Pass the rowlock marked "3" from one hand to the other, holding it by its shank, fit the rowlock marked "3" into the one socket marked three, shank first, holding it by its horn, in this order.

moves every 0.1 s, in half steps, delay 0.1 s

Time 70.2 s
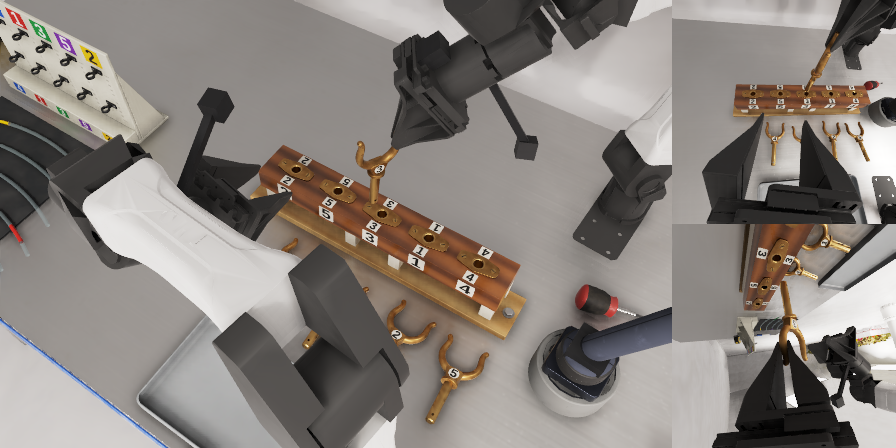C556 R511640373425566499499498400010 L476639357551563558572504431050

hold
R485464487
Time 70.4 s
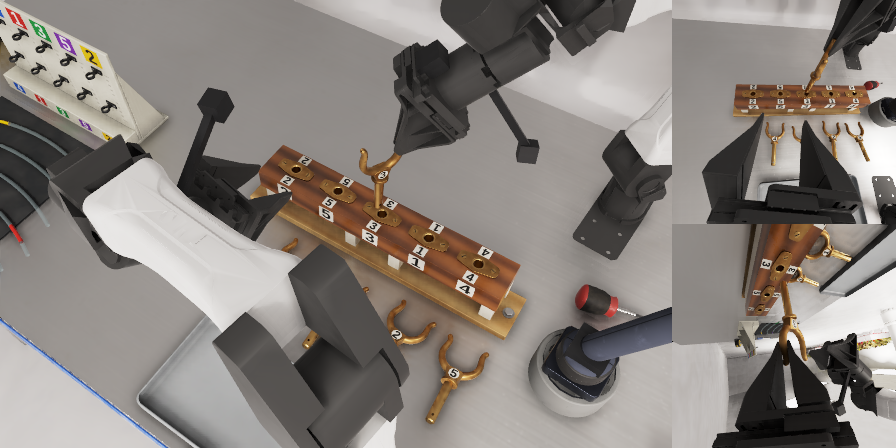C556 R512642373426567499500498400010 L476639357551563558572504431050

hold
R487468488495496517500
R488474492491500516500
R491480494489502515500
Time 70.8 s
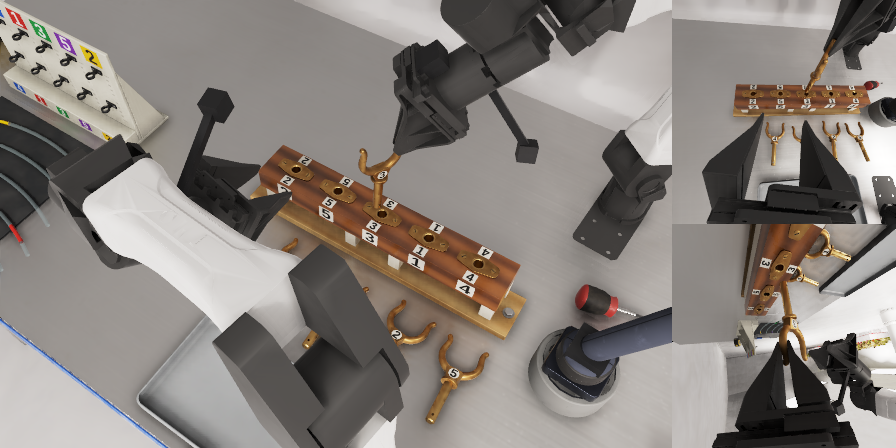C556 R511642373426567499500498400010 L476639357551563558572504431050

R493488495
R495490497
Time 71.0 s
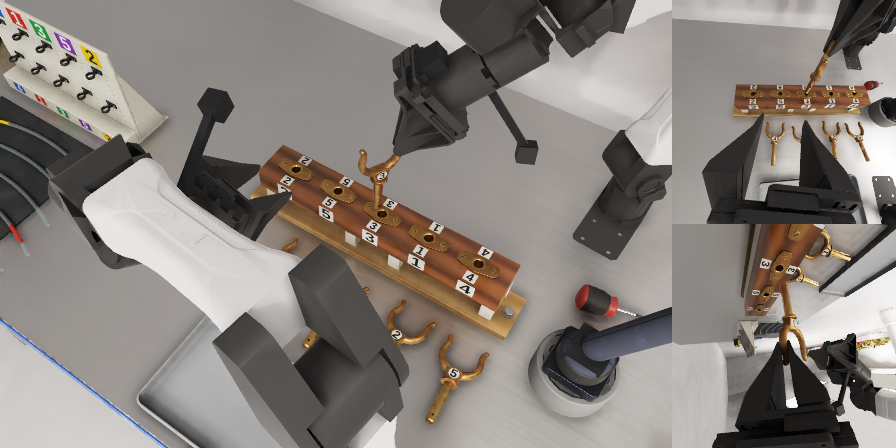C556 R511643373426567499500498400010 L476639357551563558572504431050

R493490495
R489488496
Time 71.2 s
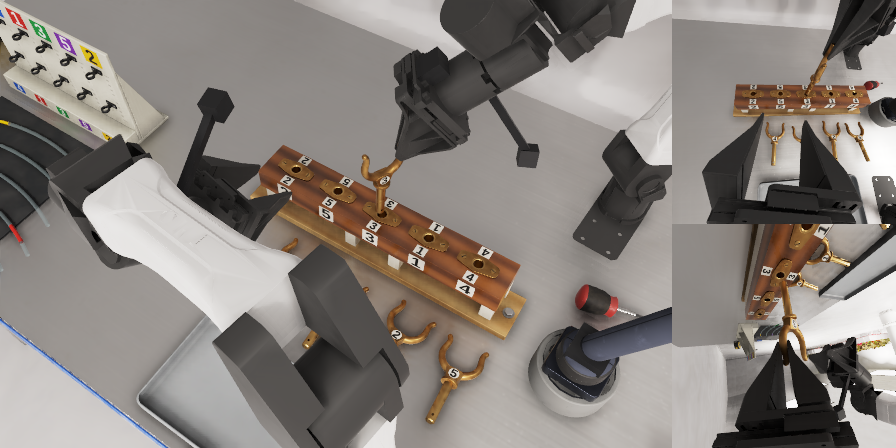C556 R512645373427568499500498400010 L476639357551563558572504431050

R485488497
R485488497491502516500
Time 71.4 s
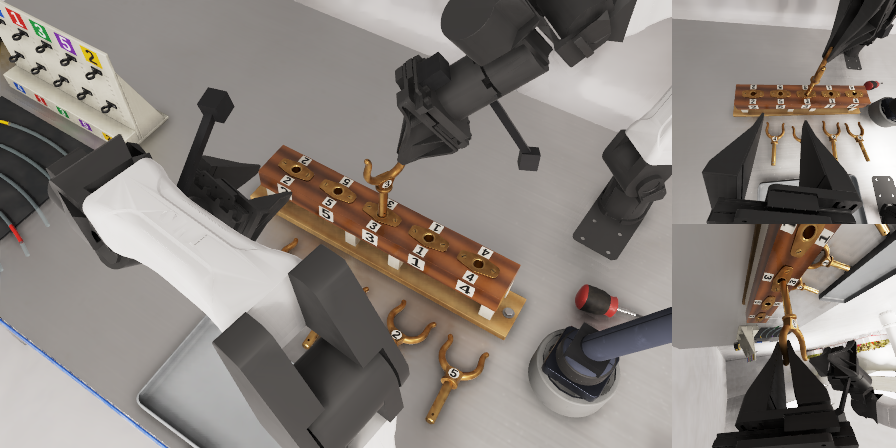C556 R513647373427568498500497400010 L476639357551563558572504431050

R485486497
R487488498
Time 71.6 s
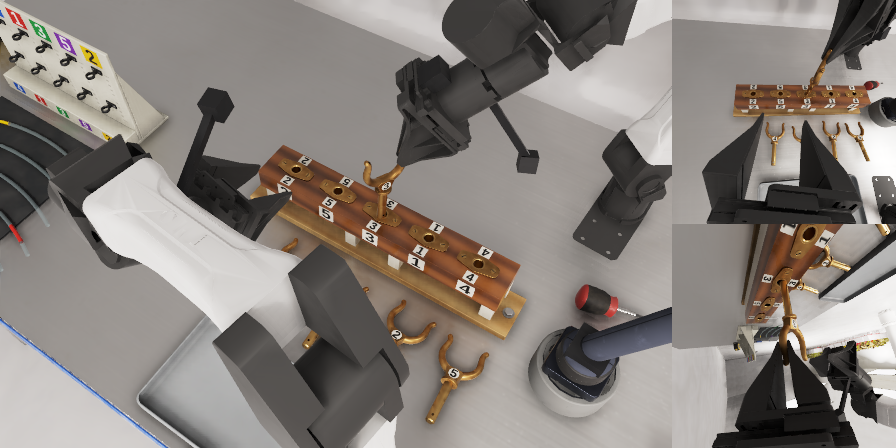C556 R513647373426567498500497400010 L476639357551563558572505431050

R489488498
hold
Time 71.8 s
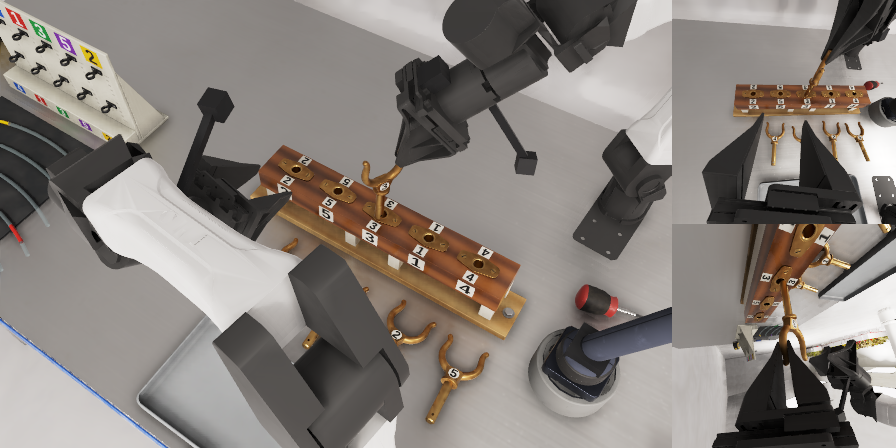C556 R512647373425566498500497400010 L476639357551563558572505431050

hold
R505488505498500502500
R519492513505498495500
R526496519508498490500
R533502524509500486500
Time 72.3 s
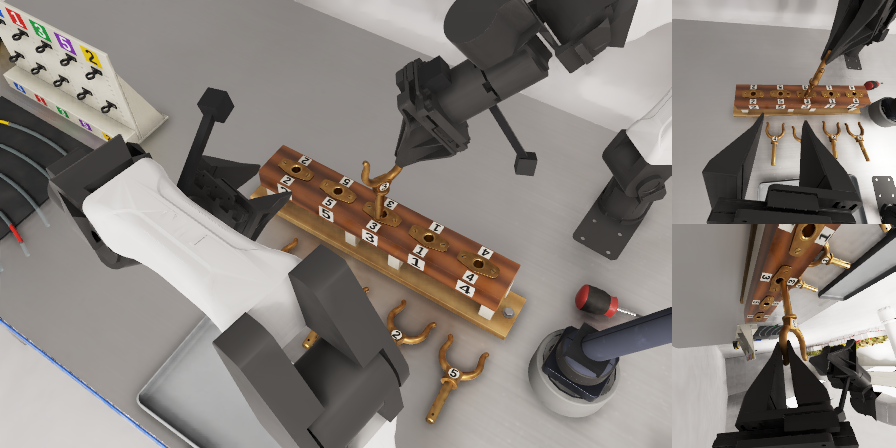C556 R512648373425566498500497400010 L476639357551563558572505431050

R535516524509500484500
R533528522509500484500
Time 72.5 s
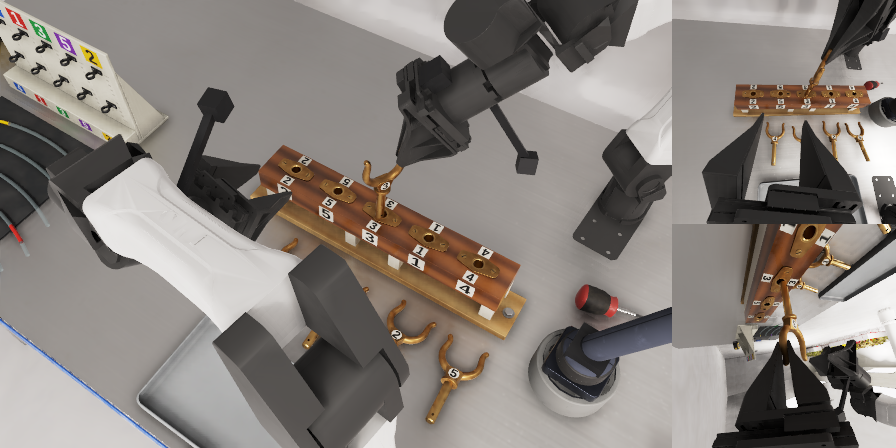C556 R513648374426567499500498400010 L476639357551563558572505431050

R531532520
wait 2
R524522516
R519512513505498487500
R518512517507498484500
R520516520509498482500
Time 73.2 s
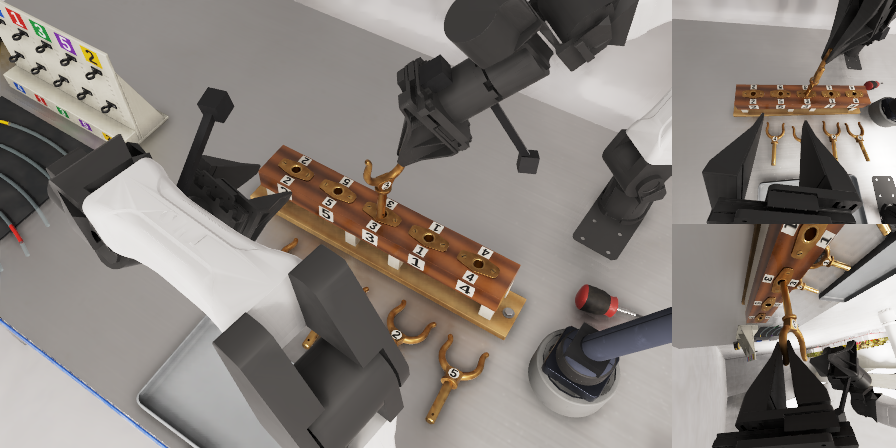C556 R513648374426567499500498400010 L476639357551563558572505431050

R523530522510500480500
R520540518509500482500
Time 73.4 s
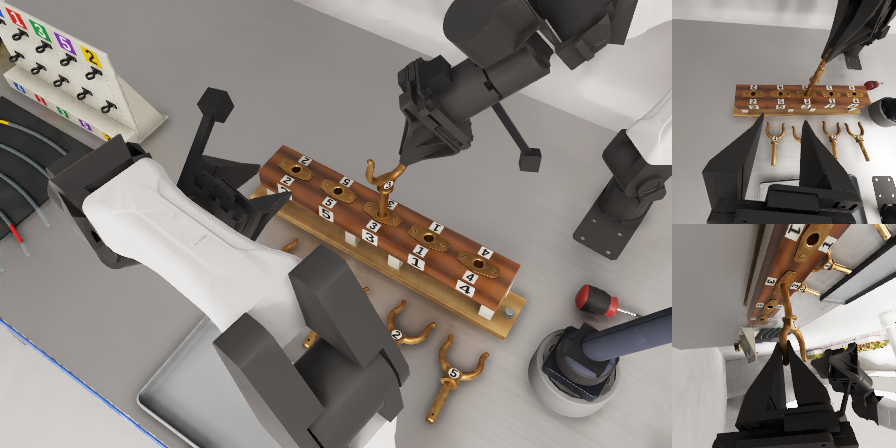C556 R514648374427569499500498400010 L476639357551563558572505431050

R522542518509500482500
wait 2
R505530507508500490500
R492520500506500499500
R487530496
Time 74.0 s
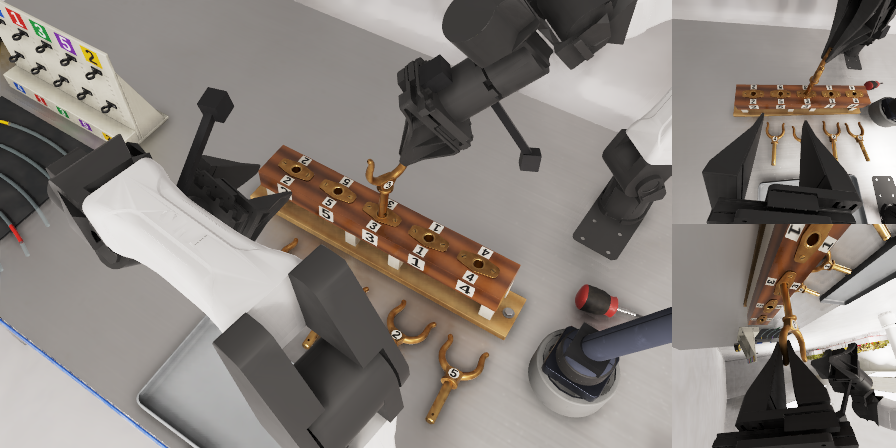C556 R514648374427569499500499400010 L476639357551563558573505431050

R487544496508498498500
R492558502508500498500
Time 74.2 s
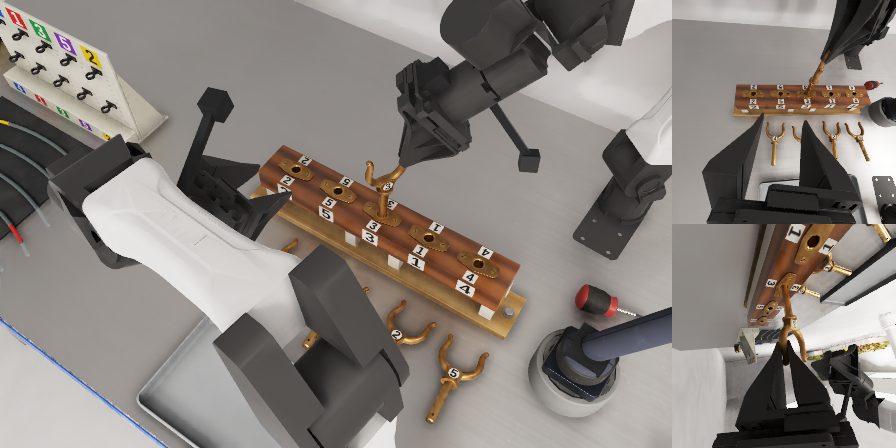C556 R514649374428569499501499400010 L476639357551563558573505431050

R497568505508500498500
R503574505507500496500
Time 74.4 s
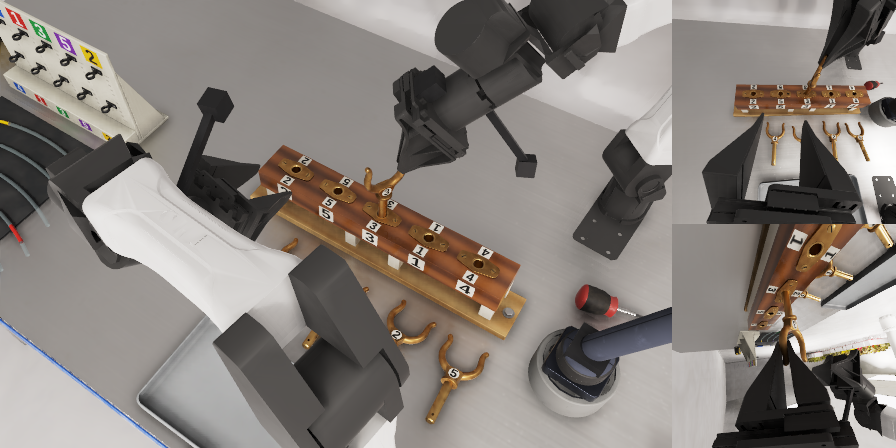C556 R513653373429570499501499400010 L476639357551563558572505431050

R507574507509500494500
R514570507508500490500
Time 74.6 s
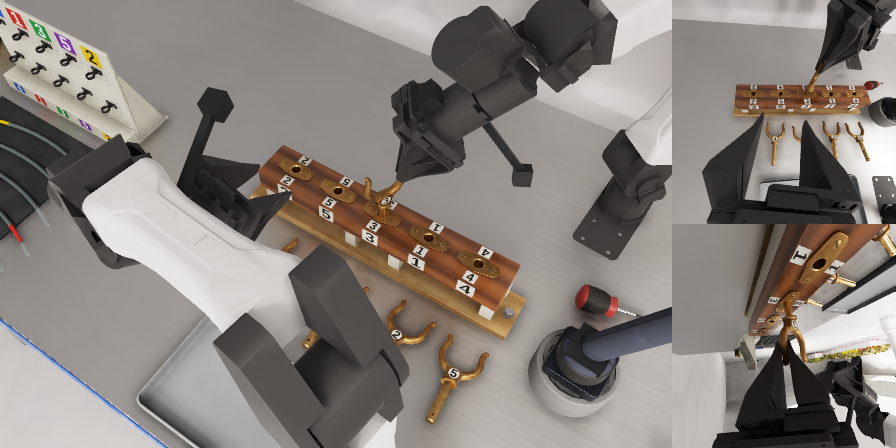C556 R513657373429570499501499400010 L476639357551563558573505431050

R516564509
R507542507507500495500
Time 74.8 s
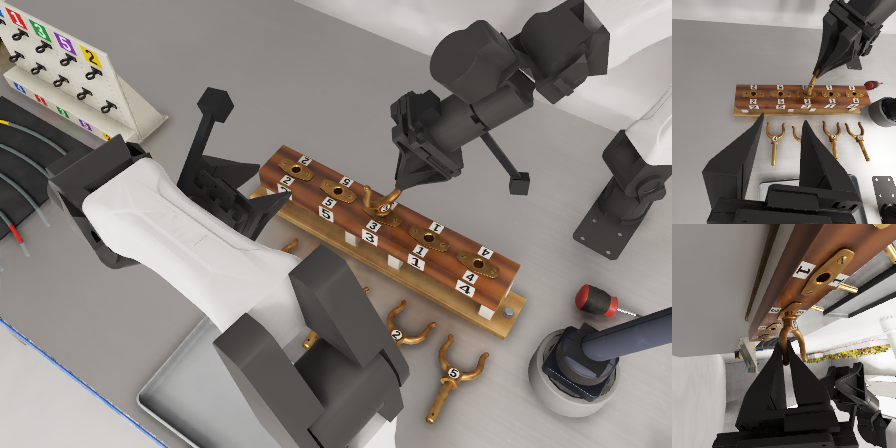C556 R513661373429570499501499400010 L476639357551563558573505431050

R497522507506500501500
R497520507506500501500
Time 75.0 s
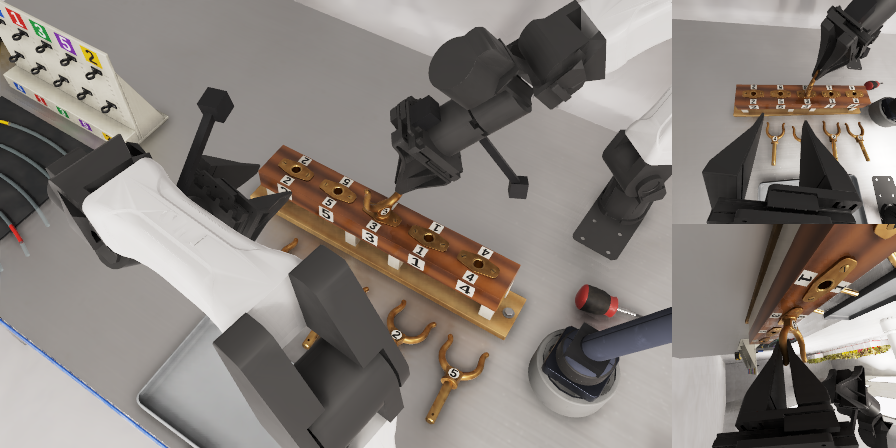C556 R513662373429570499501499400010 L476639357551563558573505431050

R497520507506500501500
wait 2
R497520507506500501524
hold
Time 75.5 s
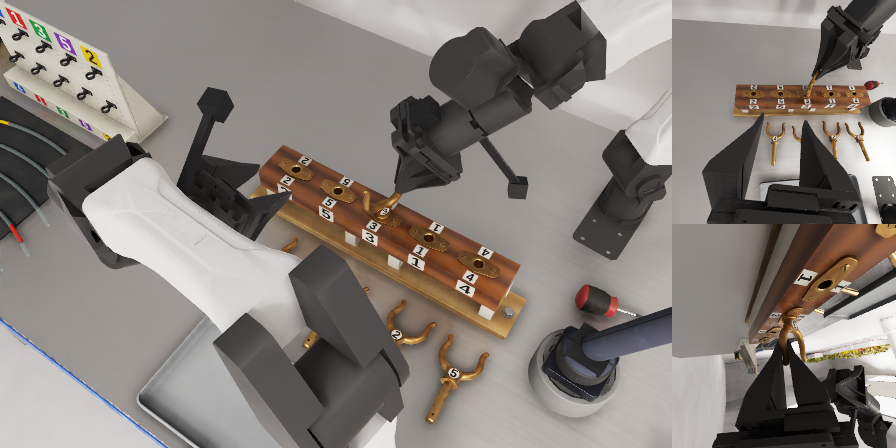C556 R513662373429570499501499400010 L476639357551563558573505431050

hold
hold
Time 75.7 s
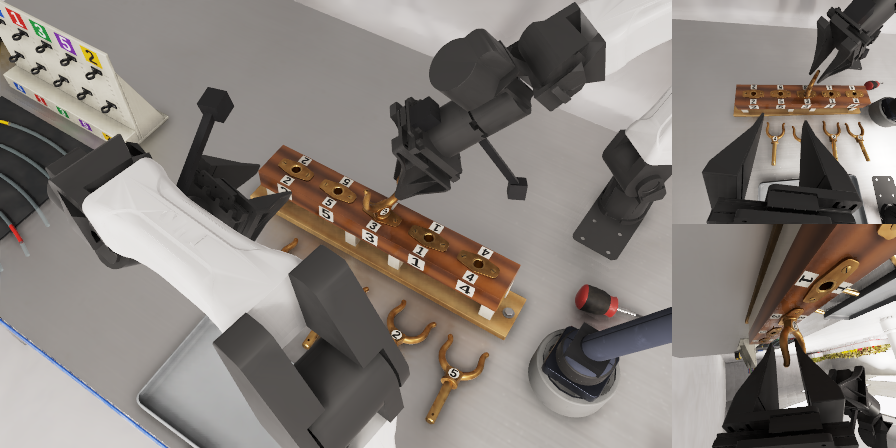C556 R513663373429570499501500400034 L476639357551563558573505431050

R503498504504500501500
R515476503502502500500
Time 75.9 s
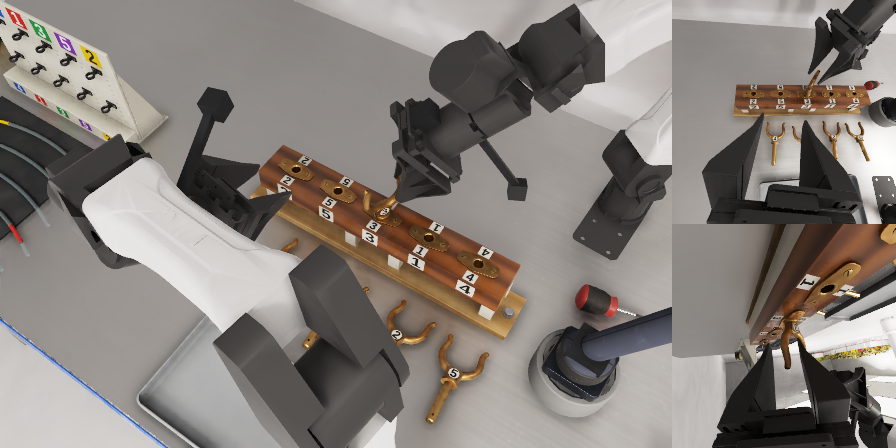C556 R513663373429570499501500400034 L476639357551563558573505431050

R529456502500504498500
R545442503501504496500
R560422504
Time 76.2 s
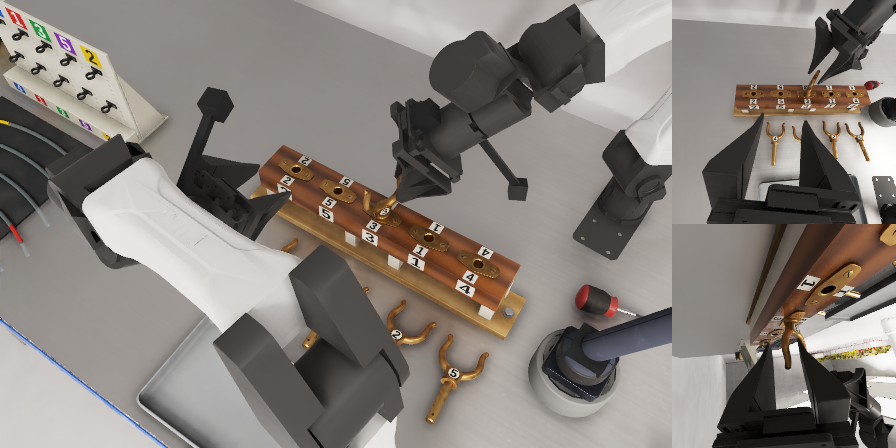C556 R514663374430571500500500400034 L476639357551563558573505431050

R570412504500504500500
R586412509
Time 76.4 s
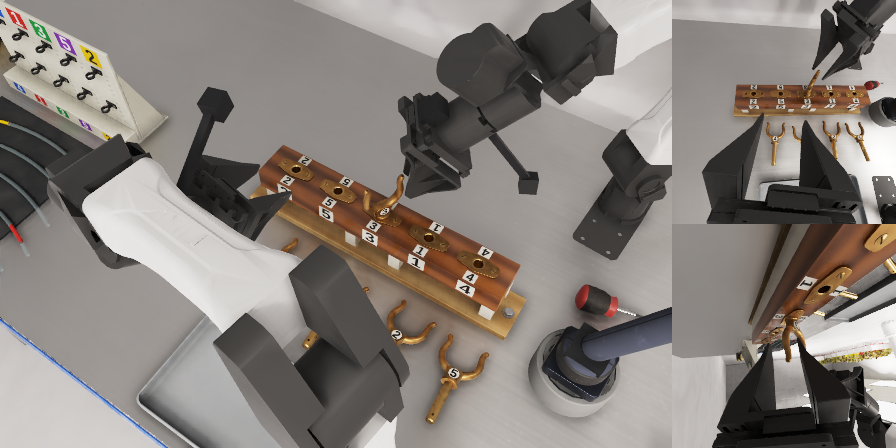C556 R517659374430571500501500400034 L476639357551563558573505431050

R599416515501506494500
R599418515501506494500
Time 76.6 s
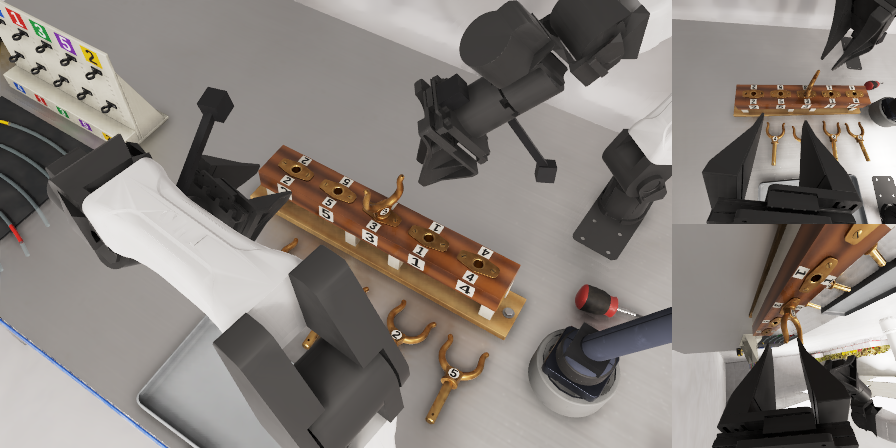C556 R521653374429570499501500400034 L476639357551563558573505431050

R593418516502506498500
R578424513500504500500
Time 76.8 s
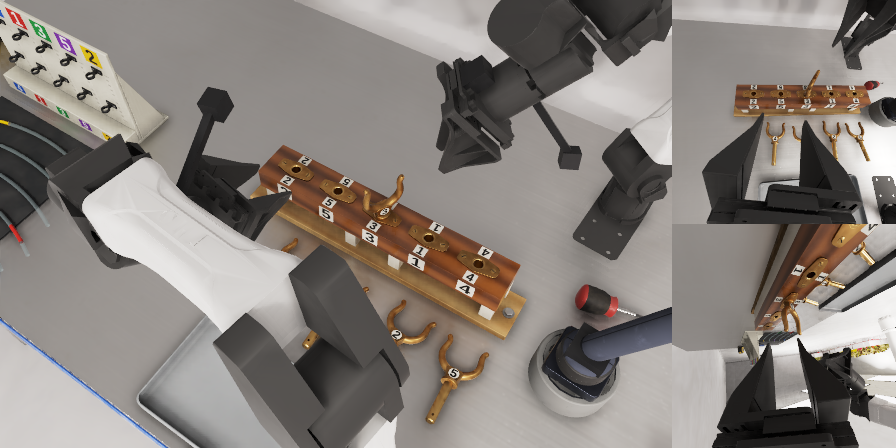C556 R527647374429570499501499400034 L476639357551563558573505431050

R561436508500504502500
R544454507500504502500
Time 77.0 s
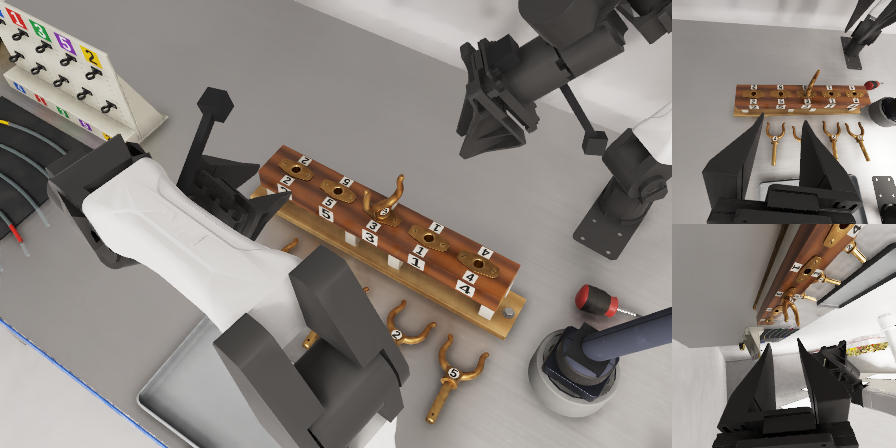C556 R532641375428569499501499400034 L476639357551563558573505431050

hold
hold
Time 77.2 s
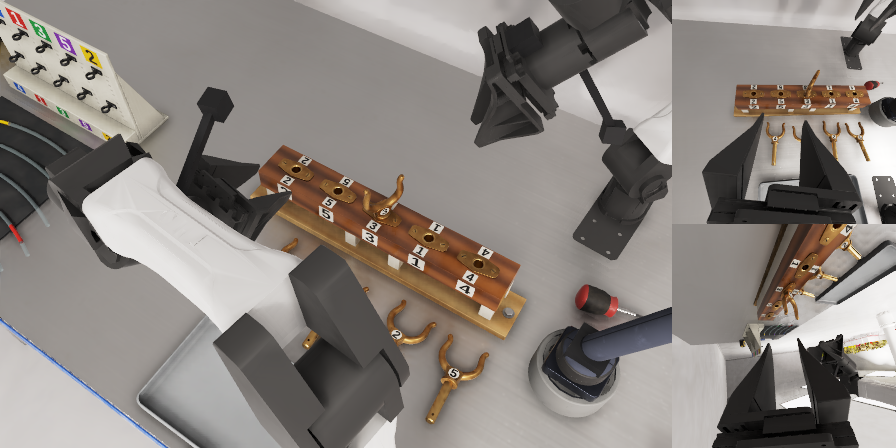C556 R535637375427568499501499400034 L476639357551563558573505431050

hold
R511486504
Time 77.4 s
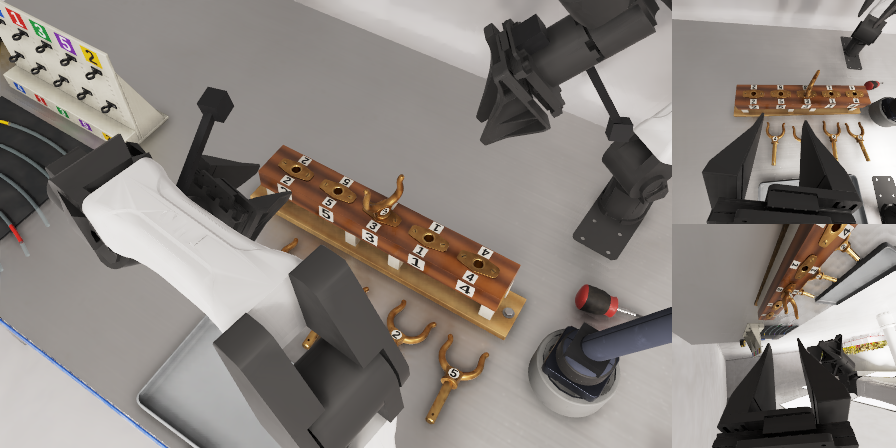C556 R536637375428569499500499400034 L476639357551563558573505431050

hold
hold
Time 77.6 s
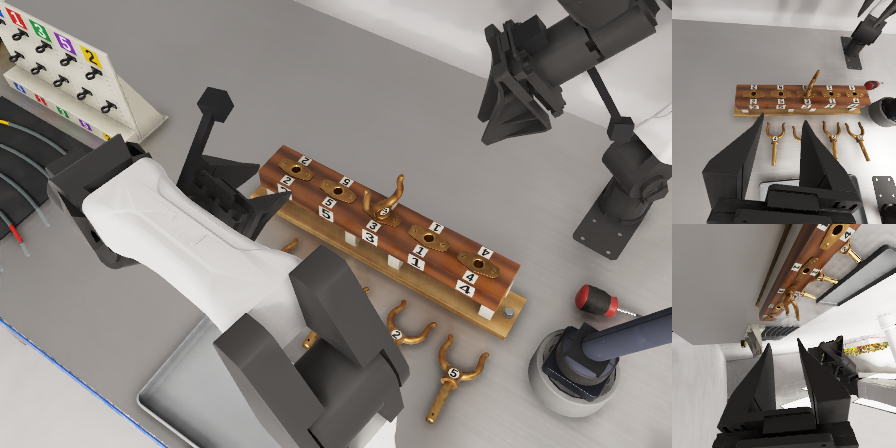C556 R537637375428569499500499400034 L476639357551563558573505431050

hold
hold
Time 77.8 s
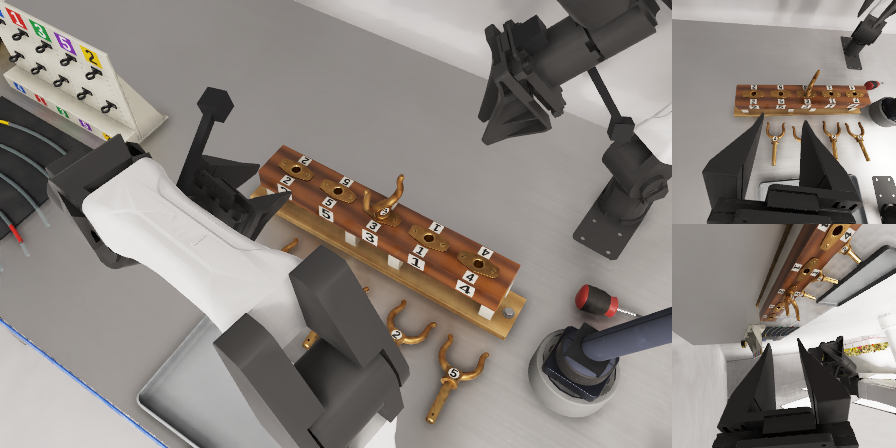C556 R537637376428570500500500400034 L476639357551563558573505431050

hold
hold
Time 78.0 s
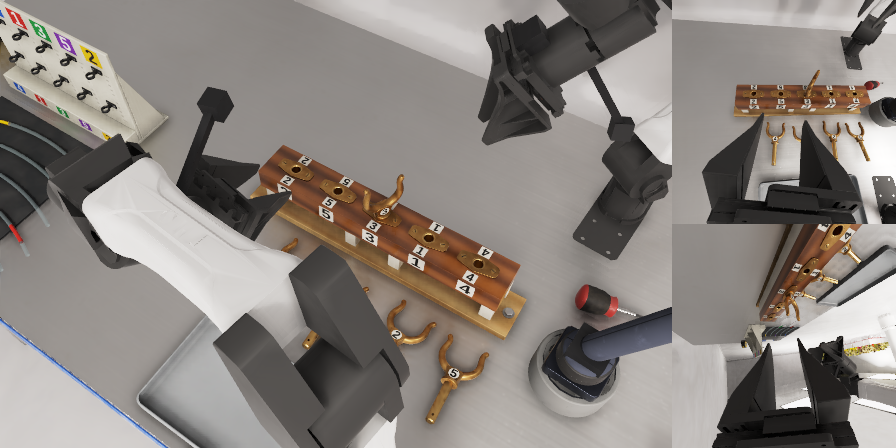C556 R537637376428570500500500400034 L476639357551563558573505431050

hold
hold
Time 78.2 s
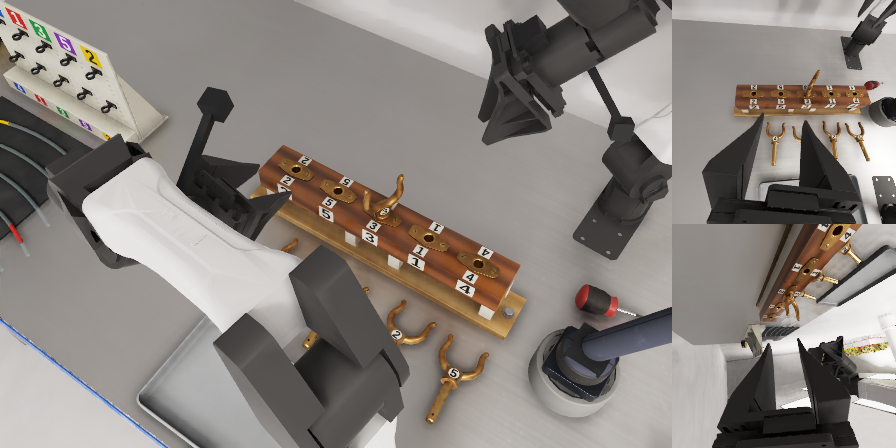C556 R537637376428570500500500400034 L476639357551563558573505431050

done
